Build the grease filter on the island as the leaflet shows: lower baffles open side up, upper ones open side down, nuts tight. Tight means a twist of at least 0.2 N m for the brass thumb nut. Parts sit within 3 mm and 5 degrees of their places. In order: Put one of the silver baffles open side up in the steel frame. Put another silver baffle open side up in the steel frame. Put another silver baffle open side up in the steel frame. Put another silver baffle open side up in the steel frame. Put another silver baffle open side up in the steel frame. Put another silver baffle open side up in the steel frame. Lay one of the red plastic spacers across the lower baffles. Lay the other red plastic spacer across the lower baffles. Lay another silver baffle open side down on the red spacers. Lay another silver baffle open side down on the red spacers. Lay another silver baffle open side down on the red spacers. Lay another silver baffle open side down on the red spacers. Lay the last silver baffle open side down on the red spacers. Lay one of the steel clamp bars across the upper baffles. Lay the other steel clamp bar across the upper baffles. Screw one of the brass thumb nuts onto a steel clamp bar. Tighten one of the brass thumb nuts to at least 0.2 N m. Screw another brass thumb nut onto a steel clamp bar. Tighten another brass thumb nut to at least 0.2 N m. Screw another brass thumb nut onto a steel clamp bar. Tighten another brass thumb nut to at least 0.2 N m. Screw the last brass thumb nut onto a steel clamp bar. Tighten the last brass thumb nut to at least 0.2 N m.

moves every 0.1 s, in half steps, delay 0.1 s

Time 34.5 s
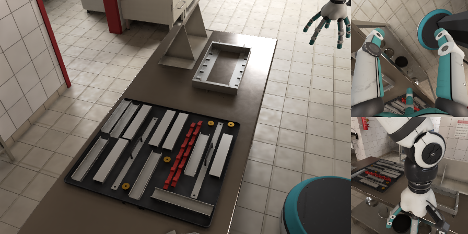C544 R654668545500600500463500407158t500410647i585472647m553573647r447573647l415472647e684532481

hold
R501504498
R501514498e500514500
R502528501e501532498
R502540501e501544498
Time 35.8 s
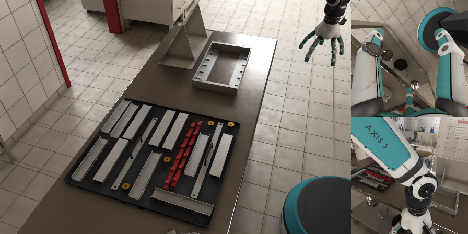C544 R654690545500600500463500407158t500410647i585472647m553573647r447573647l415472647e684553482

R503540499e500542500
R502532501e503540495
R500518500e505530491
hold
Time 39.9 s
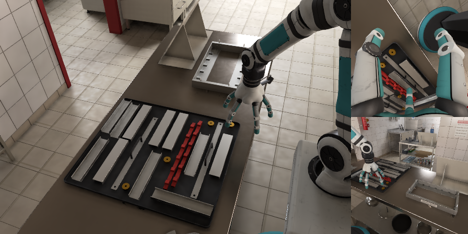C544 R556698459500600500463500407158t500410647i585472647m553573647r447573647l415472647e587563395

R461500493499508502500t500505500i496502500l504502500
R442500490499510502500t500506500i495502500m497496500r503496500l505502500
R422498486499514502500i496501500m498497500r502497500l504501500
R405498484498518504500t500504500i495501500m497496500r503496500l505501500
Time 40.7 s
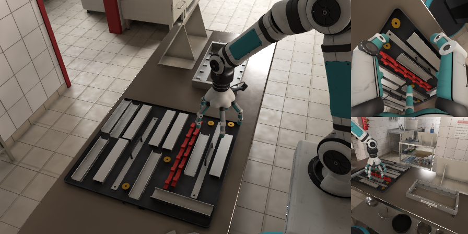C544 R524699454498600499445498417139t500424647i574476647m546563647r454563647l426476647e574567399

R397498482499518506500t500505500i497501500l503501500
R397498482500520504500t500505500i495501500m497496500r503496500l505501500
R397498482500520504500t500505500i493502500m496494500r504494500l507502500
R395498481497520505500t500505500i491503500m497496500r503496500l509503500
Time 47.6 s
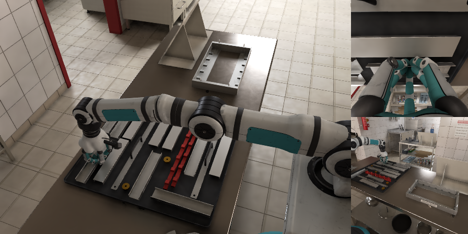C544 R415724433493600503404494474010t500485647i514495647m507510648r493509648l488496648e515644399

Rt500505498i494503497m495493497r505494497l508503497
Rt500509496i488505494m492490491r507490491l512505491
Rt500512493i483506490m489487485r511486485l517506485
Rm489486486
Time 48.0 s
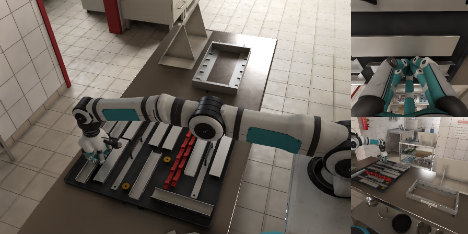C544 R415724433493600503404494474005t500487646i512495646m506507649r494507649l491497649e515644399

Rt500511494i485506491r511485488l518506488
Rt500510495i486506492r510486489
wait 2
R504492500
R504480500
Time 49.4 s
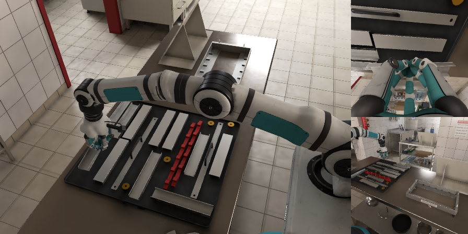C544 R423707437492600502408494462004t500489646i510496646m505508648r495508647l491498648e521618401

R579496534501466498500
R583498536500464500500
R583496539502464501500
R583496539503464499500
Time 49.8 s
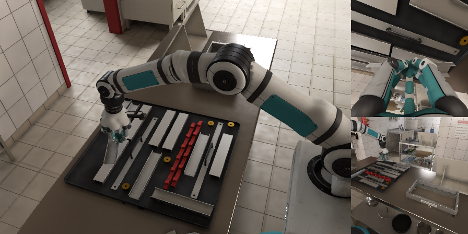C544 R440707445492600501421494439004t500489646i510496646m505508647r495508647l491498648e530603404

R583498536501462498500
R583498536501462498500
R583498539502464501500
R583496539502464501500
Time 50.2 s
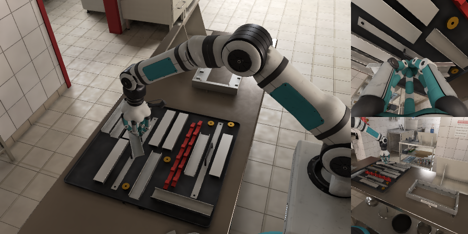C544 R458707453492600500441495420004t500489646i510496646m505508647r495508647l491498648e539593407

R584498537500462500500
R583498536501462498500
R583498536503464499500
R583496536502464501500
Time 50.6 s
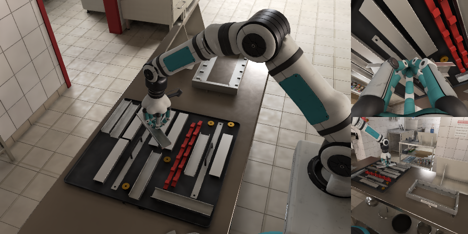C544 R475707461492600499465496406004t500489646i510496646m505508647r495508647l491498648e548587410

R582496538502462501500
R583498536500462500500
R583500536500464500500
R583498536502464501500
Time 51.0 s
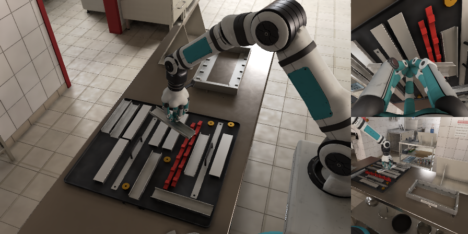C544 R493707469492600497492496400004t500489646i510496646m505508647r495508647l491498648e556583414

R580498537502464501500
R577498534502464501500
R567498528500470500500
R553496523500476500500
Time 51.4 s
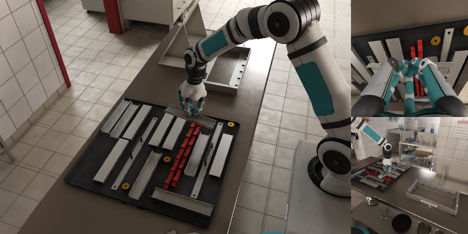C544 R509707477491600495518497402004t500489646i510496646m505508647r495508647l491498648e563581417

R537498515500484500500
R522498509500490500500
R512498504
hold
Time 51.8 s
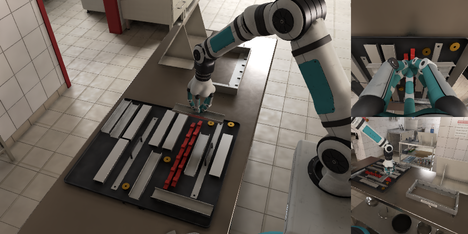C544 R514707479492599494526497403004t500489646i510496646m505508647r495508647l491498648e565580418

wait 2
Ri487506492
hold
R499498497
hold
R499498497
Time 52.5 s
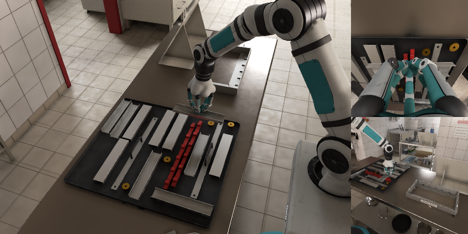C544 R514707479492600495526497403004t500489646i510496646m505508647r495508647l491498648e565580418

hold
hold
B500499500
B500494500
B500484500
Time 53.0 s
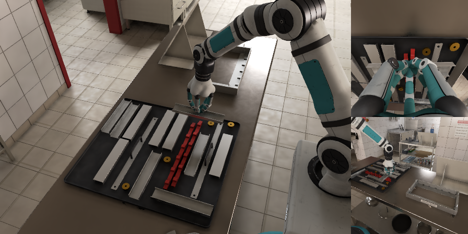C544 R514707479492600495526497403004t500489646i510496646m505508647r495508647l491498648e565580418

B500472500
B500461501
B499453501
B499445501
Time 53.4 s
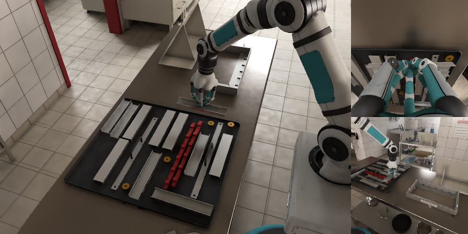C544 R519707494492600495526497403004t500489646i510496646m505508647r495508647l491498648e571581433

B500440500
B500437501
B499436501
Rt500509495i488507493 B499437501
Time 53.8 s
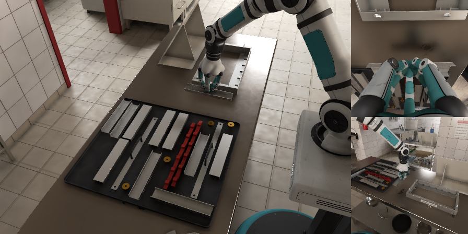C544 R528707515492600495526497404004t500489646i510496646m505508647r495508647l491498648e578580451

B500440500
B500446500
B499453501
B499462501
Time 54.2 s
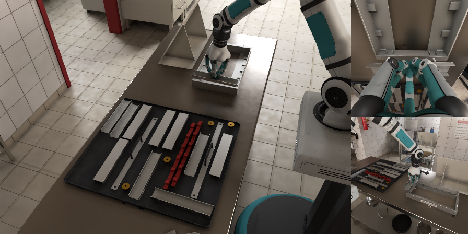C544 R537707539492600494526497404004t500489646i511496646m505508648r495508647l491498648e588580475

R500496496502500501500 B500473500
B500485500
hold
hold
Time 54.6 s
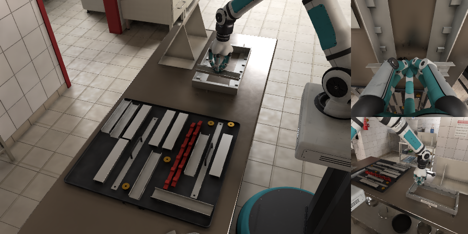C544 R540707548492600495526497404004t500489646i511496646m505508648r495508647l491498648e593580486

hold
hold
R504498502
hold
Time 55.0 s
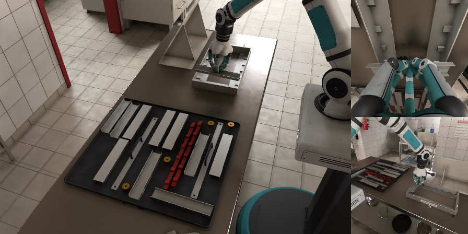C544 R540707547492600495526497404004t500489646i511496646m505508648r495508647l491498648e593580486

hold
R502508501497500501500
R501520503
R502526505496502503500
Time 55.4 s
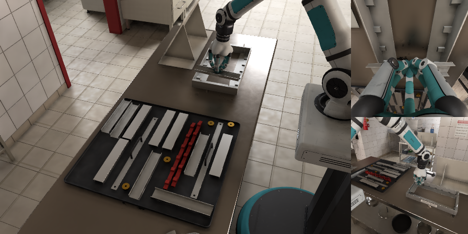C544 R540708548491599494526496404004t500489646i511496646m505508648r495508647l491498648e592581487

R500524504496502503500
R501518503
R502514501
R505512498500500500500
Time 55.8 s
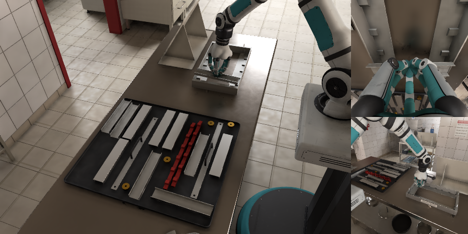C544 R540714549490599492526495404004t500489646i511496646m505508648r495508647l491498648e591585491

R509516496
R506516497499500497500
R504516497
R499516497498500495500
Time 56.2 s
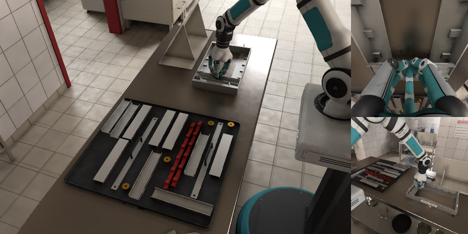C544 R541717549492599491526494404004t500488646i510496646m505508647r494508647l491497648e590586492

R497516496497500494500
R497518496498500495500
R497514496499500497500
R500512496499500497500
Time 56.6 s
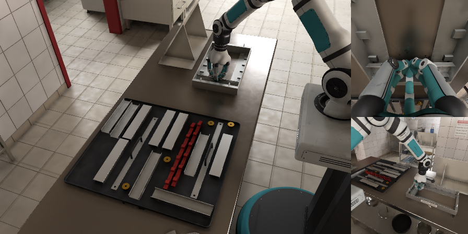C544 R540721548496599490525491404004t500488646i510496646m505508647r495508647l491498648e587590494

R500510496
R501506498
R501504498
hold
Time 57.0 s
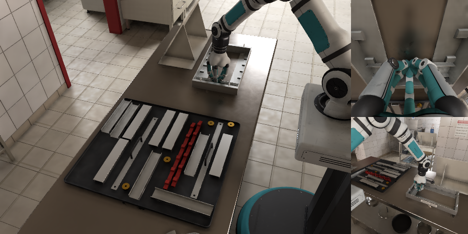C544 R540723548496599490525491404004t500488646i510496646m505508647r495508647l491498648e586591495

hold
hold
Rt500505498i493504496m495492495r506492495l509503495
Rt500499500i499500500m500499500r500499500l501500500
Ri501500500m500501500r500501500l499500500
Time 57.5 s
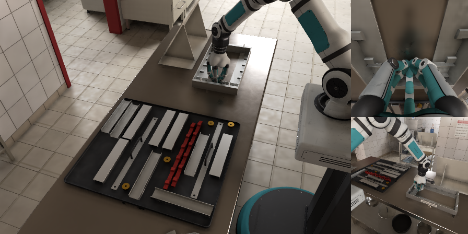C544 R540724548496599490525491404005t500488646i511496647m505508648r494508648l490498648e586591495

Rm500500499r500500499
Rt500500499i501500499m500500499r500500499l500500499
Rt500499499i501500499m501500499l500499499
Rt500495499i505499499m503503499r498503499l497498499
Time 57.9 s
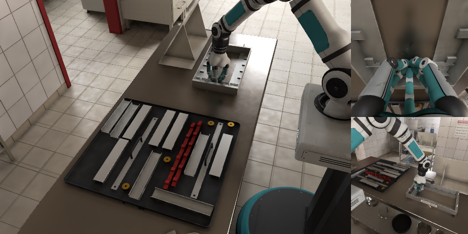C544 R540724548496599490525491404010t500486646i513495647m507510648r493510648l488497648e586591495

Rt500493500i507499500m505506499r496505499l493497499
Ri506500500m505506498l493497498
Rt500499501i502500501m503504500r498503500
R503494499t500502501m501501500r499501500l499499500
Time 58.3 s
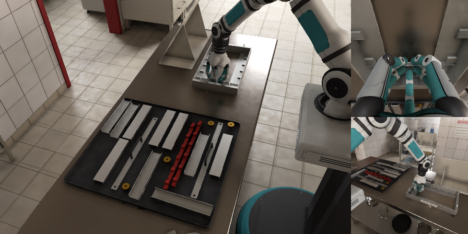C544 R540724548496599490525491404023t500479646i519494646m511516646r489515647l482495646e586591495

R501486498
R501472498m499499500
R501454498
R501442498l501500500
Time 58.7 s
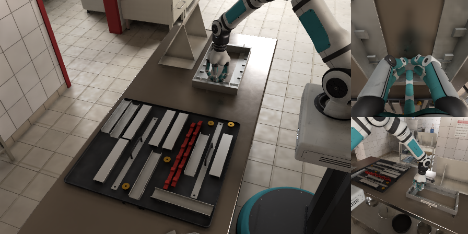C544 R540718548496599490525491404021t500482647i518494647m511515647r489515647l482494647e588588493

R497440496
R487452491
R473468482500502500500
R455482470500504500500
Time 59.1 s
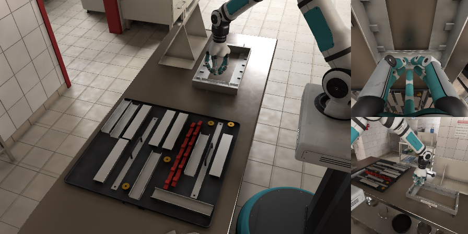C544 R537708546496599490525491404021t500482647i518494647m511515647r489515647l483494647e589584488

R435492459502506501500
R422498450504508502500
R415498447504508502500
R410496444502508501500
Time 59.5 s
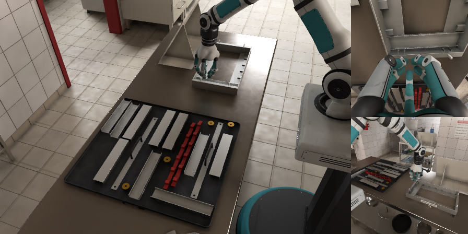C544 R521707536495600492520493402021t500482647i518494647m510515647r489515647l483494647e582584483

R410498444502508501500
R410498444502508501500
R410498444504508502500
R411498442504508502500
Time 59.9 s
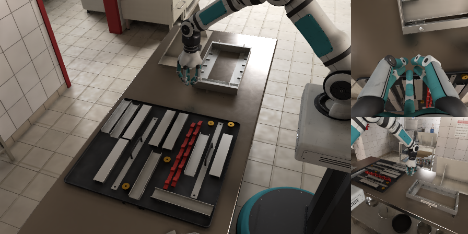C544 R503707526495600494514495401021t500482647i518494647m510515647r489515647l483494647e576587479

R410498444501508503500
R410498444501508503500
R410498444504508502500
R410498444504508502500
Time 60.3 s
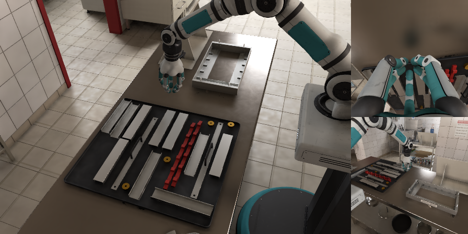C544 R481707512494600497508497400021t500482647i518494647m510515647r489515647l483494647e564594473

R410498444502508501500
R410500444502508501500
R410502444504506502500
R412508445504506502500
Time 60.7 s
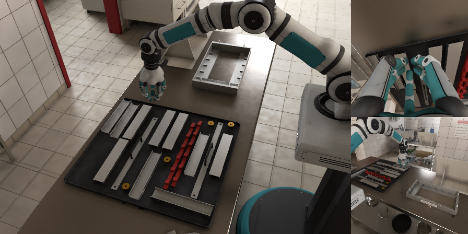C544 R461708499494600499502499400021t500482647i518494647m510515647r489515647l483494647e553606467

R412516447502508501500
R421526452502508501500
R433530460501506503500
R450524470501504503500
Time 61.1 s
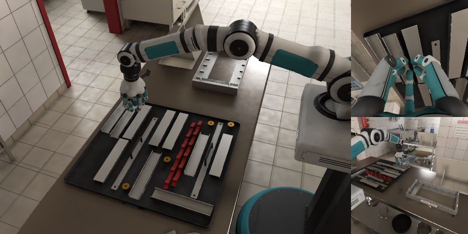C544 R443713489494600501497501400021t500482647i518494647m510515647r489515647l483494647e543627462

R471514482501502503500
R487506491
hold
hold
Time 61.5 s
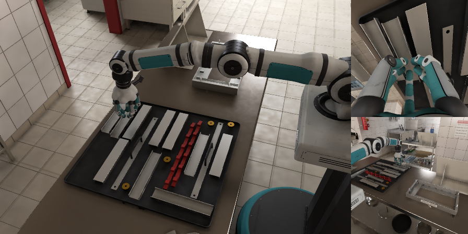C544 R438715486493600502496501400021t500482647i518494647m510515647r489515647l483494647e541638461

hold
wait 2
R505496503
hold
R506496501
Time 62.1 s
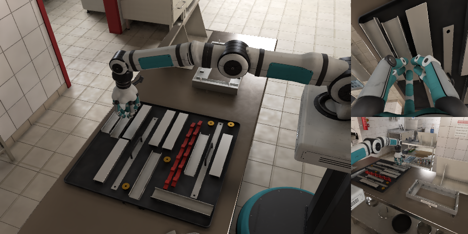C544 R438715486493600502496501400021t500482647i518494647m510515647r489515647l483494647e541637461

hold
hold
R506508501501500498500
R506518501
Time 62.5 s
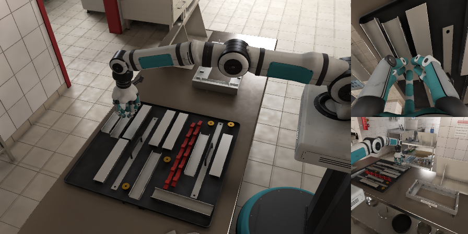C544 R439716486493600502496502400021t500482647i518494647m510515647r489515647l483494647e541638461

R504522500
R504520500500502500500
R504518500
R504514500
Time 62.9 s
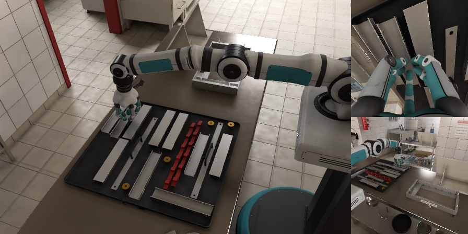C544 R439720486494600502495502400021t500482647i518494647m510515647r489515647l483494647e541642461

R504512500
R504508500
R502506501
R501504503501500503500
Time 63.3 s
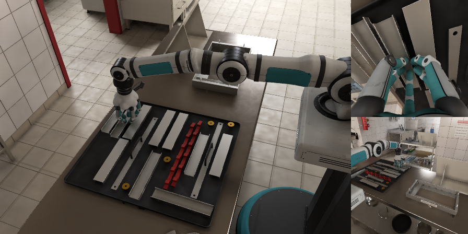C544 R438723486494600502495502400021t500482647i517494647m510515647r489515647l483494647e541646461

R500506504500500504500
R498502504500500504500
R501504503501500503500
R502502501501500503500
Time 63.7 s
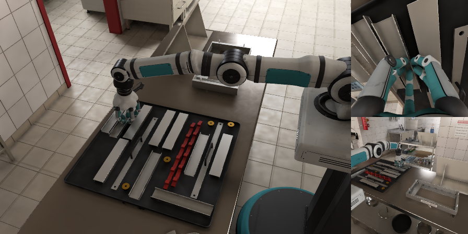C544 R437724487492600503495502400020t500482647i517494647m510515647r489515647l483494647e541646461

hold
hold
hold
Rt500504500i496501500m498497500r503497500l504501500
Rt500506500i495502500m497496500r503495500l505502500
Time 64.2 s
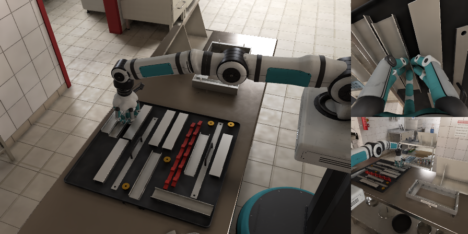C544 R437724487491600503495502400020t500483647i517494647m510515647r490514647l483494647e541645461

Ri497501500m497495500r504495500l505502500
Rt500506499i500500499m500500499r504495499l506502499
Rt500506499m501501499r504495499l506502499
Rr504495499
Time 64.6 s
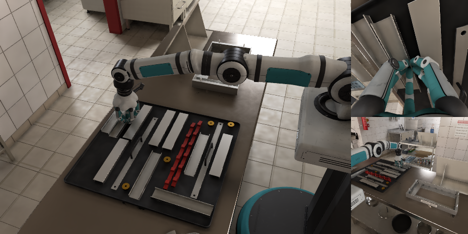C544 R437724487491600503495502400010t500490647i516495647m510513647r493509647l489496647e541645461

Rt500505500r504495501l506502500
Rt500506500r504494502l508502502
Rt500502498i498501499m499499499r504494500l508502500
Rt500506495i492502496m495494496r504493493l510503492
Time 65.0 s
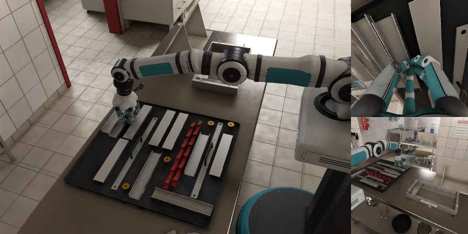C544 R437724487491600503495502400007t500491649i517495647m511514647r496507650l489497652e541645461

Rt500510493i487504493m492489493r507488487l516505486
Rt500512493i484505491m490487492r508486485l518506483
Rl518505486
Ri487503493r508487489l518505488
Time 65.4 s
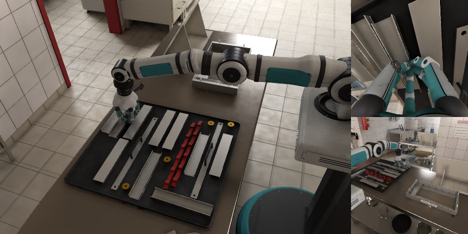C544 R437724487491600503495502400001t500495645i513497645m509510645r497506647l490498648e541645461

Rm492491493
hold
Rl518504488
R504496500
R504488500
R504470500
R504448500
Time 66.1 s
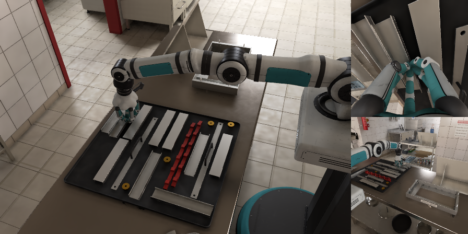C544 R437722487491600503495502400001t500495645i513497645m509510645r497506647l490498648e541643461

R508436502
R515432506500502500500
R528438512500506500500
R543452520500512500500
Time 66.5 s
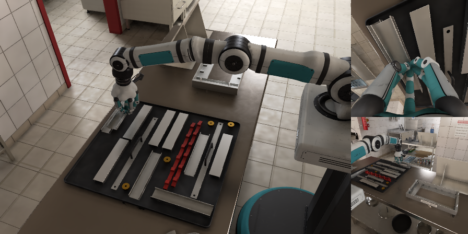C544 R438710488491600503494502400001t500495645i513497645m509510645r497506647l490498648e542634461

R562470532499516502500
R580486546499522502500
R592494553498526499500
R595496556498528499500
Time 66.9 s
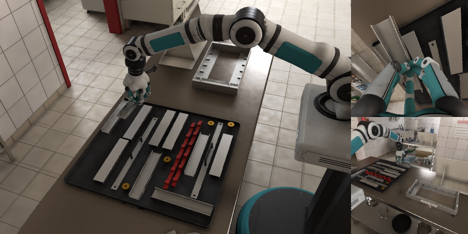C544 R455706497491600504478502403002t500495645i513497645m509510645r497506647l490498648e552607465

R594496558500528500500
R593498560500528500500
R592498562498528499500
R593498564498528499500
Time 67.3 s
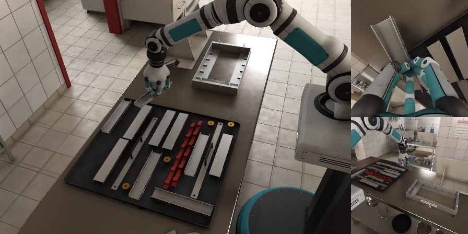C544 R472705508491599505460501408001t500495645i513497645m509510645r497506647l490498648e560597468

R590498565500528500500
R589498567500528500500
R588496569500526500500
R586496569500526500500
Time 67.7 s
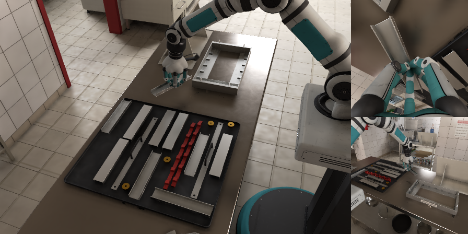C544 R493705524492599506440500420001t500495645i513497645m509510645r497506647l490498648e571588475

R585498571500528500500
R582498572500528500500
R581498574500528500500
R580498576500528500500
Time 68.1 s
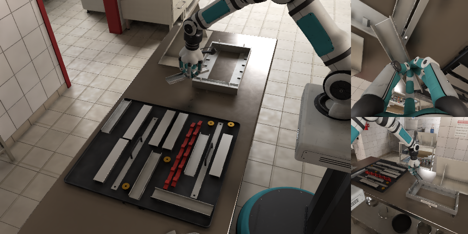C544 R511705540493599507425499434001t500495645i513497645m509510645r497506647l490498648e579585481

R579498577500528500500
R576498578500528500500
R574498579500528500500
R573498581502528501500
